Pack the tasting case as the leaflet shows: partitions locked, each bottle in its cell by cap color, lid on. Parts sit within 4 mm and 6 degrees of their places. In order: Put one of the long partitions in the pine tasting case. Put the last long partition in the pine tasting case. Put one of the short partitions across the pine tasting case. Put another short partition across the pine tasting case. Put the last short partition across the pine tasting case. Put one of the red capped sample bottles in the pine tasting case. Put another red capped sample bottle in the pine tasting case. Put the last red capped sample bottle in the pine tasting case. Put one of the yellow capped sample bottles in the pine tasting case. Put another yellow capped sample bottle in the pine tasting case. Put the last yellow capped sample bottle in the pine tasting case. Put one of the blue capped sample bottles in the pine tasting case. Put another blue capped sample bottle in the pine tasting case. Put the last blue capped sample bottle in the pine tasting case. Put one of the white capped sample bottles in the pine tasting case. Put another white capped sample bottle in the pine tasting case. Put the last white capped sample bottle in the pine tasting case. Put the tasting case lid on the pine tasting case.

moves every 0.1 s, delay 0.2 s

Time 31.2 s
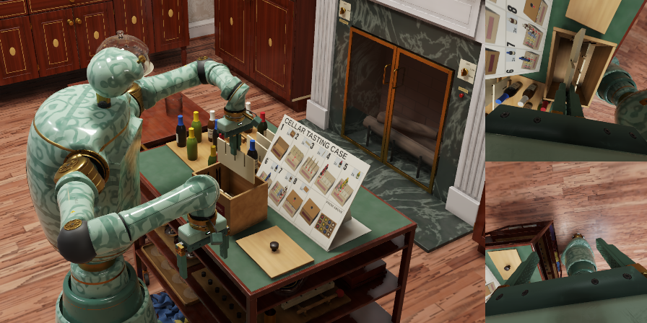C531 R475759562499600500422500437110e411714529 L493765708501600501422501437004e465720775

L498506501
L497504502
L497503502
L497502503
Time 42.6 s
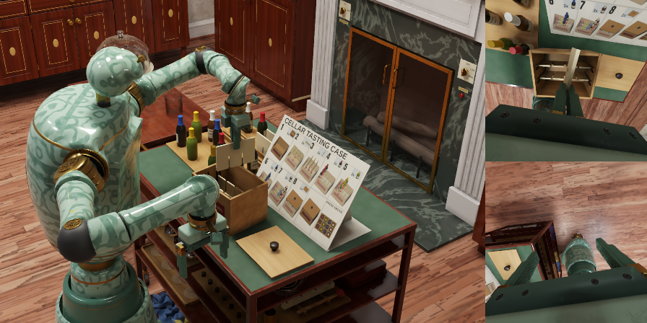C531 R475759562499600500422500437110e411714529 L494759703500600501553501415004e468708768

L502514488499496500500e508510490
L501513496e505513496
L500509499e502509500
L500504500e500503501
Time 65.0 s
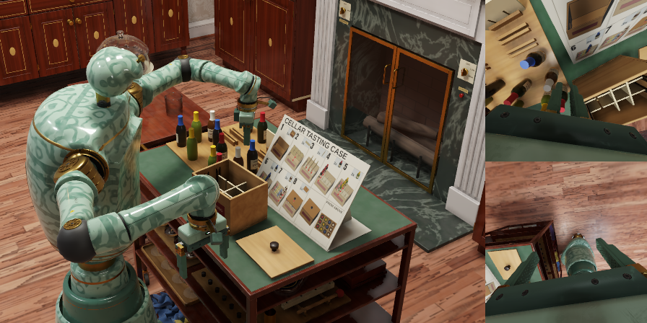C531 R475759562499600501422500437110e411714529 L504776750500600500484500401016e445726792

L520499538500519500500
L519499533501519499500
L518500530501520499500
L518500528501520499500
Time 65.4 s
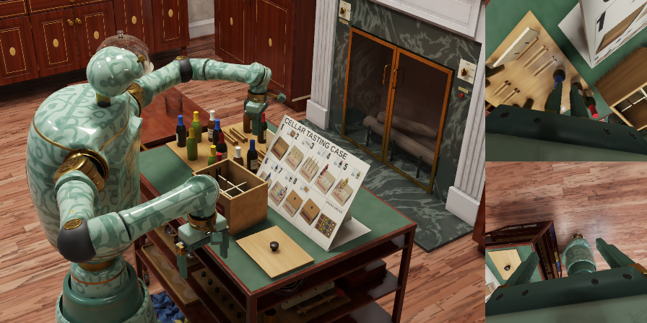C531 R475759562499600500422500437110e411714529 L513776767499600500458500409016e445727792

L518500527500519499500
L518499527500519499500
L519499528501519499500
L520500529501519499500
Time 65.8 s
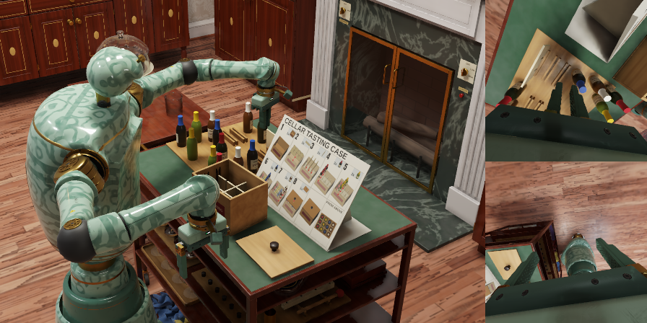C531 R475759562499600500422500437110e411714529 L520776779499600500434500425016e449728790

L520501530501518499500
L520503530501516499500
L516507524501512499500
L510513514
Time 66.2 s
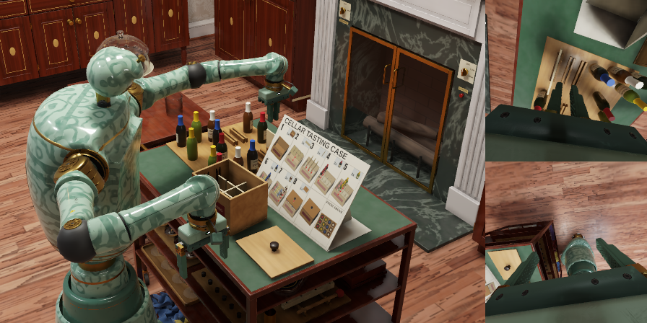C531 R475759562499600500422500437110e411714529 L528777792499600501417499444016e457729783

L505514506
L502511501
L501506500
hold
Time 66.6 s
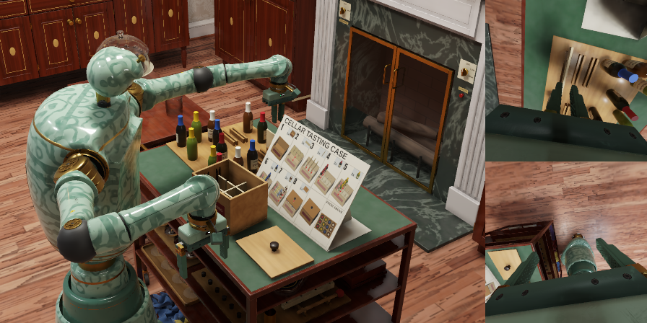C531 R475759562499600500422500437110e411714529 L531782796499600501414500449016e460731780

hold
L500500500
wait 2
L499501499
L499510499500501500500
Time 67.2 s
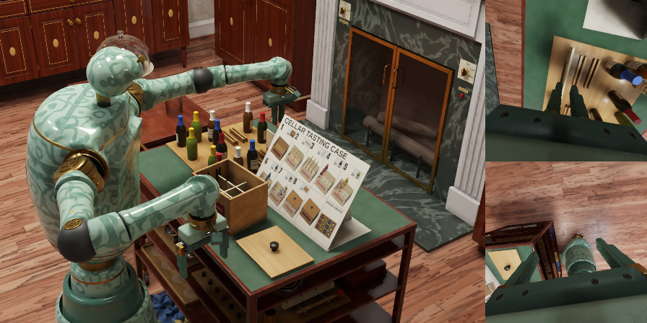C531 R475759562499600500422500437110e411714529 L531783796499600502414500448016e461731780

L499521500
L500531500
L500536500
L500532500
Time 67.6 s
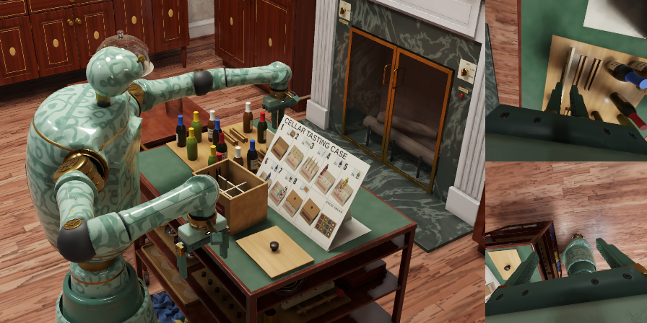C531 R475759562499600500422500437110e411714529 L531791796499600502414500449016e461735779

L499524500
L499513500
hold
hold
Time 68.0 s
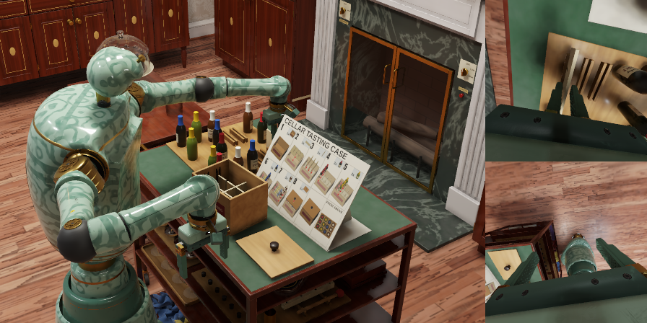C531 R475759562499600500422500437110e411714529 L531802796499600502414500449016e461739777

L500499500500500500484
hold
hold
hold
hold
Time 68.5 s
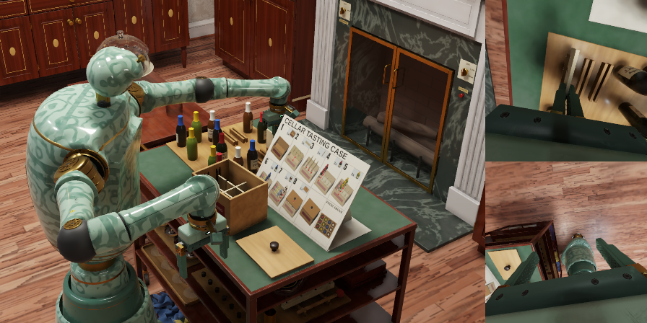C531 R475759562499600500422500437110e411714529 L531802796499600502414500449004e461739777

hold
L499490500
L499478500
L499466500
L499458500
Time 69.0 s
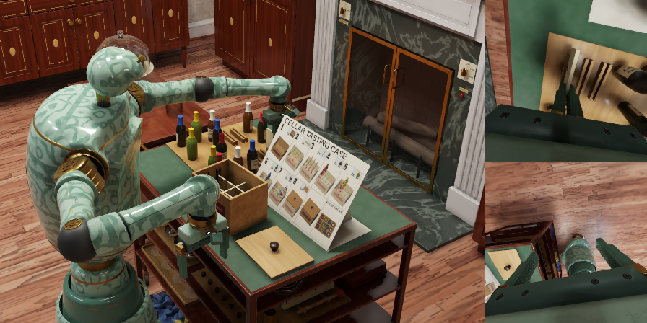C531 R475759562499600500422500437110e411714529 L531798796499600502414500449004e461738778

L499451499
L498447498e500475503
L492447493500499500500
L485452487500496500500
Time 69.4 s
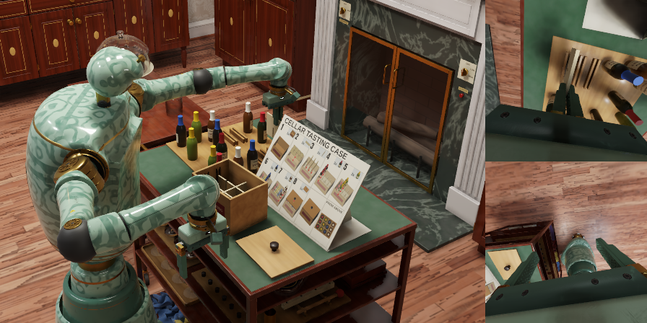C531 R475759562499600500422500437110e411714529 L531778795500600502414501449004e460730781

L478467481500489501500
L475482477499483501500
L474492476499481501500
L473496476499481501500
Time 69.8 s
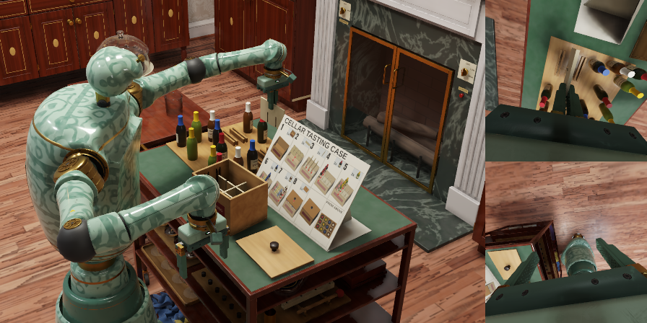C531 R475759562499600500422500437110e411714529 L523764788500600503422502437004e452724788

L474497476499480501500
L475497477498480501500
L476497477498480501500
L477497476499480501500
